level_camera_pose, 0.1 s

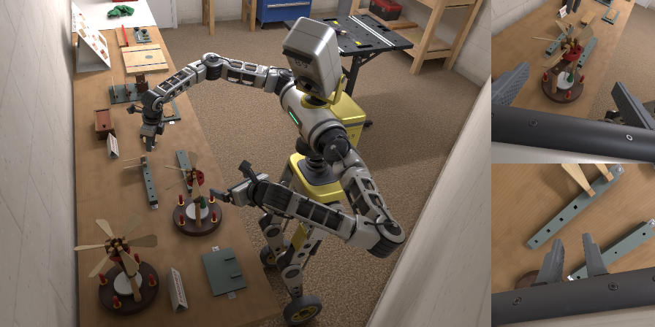R -318 917 1102, -16 99 2, 13 0 99, 26. L -5 764 763, -56 47 68, 77 0 63, 110. Base. Camera 1101, 3 67 74, 100 -5 0
R421729526484599502513500599026 L499691441444547568577500563110 B500500500

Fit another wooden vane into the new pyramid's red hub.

R414740532481598497489501599026
